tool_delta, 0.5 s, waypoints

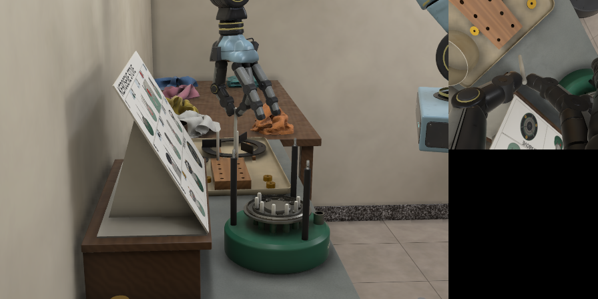R 26 332 1477, 5 100 -4, 76 -6 -64, 3, tips 0 -13 176, 30 99 175, 0 13 178, -30 99 175. Base. Camera 1369, 0 29 96, 100 0 0

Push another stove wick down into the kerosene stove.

R398643479500501489497t500508497i500500500m500489496r500500500 B500500500
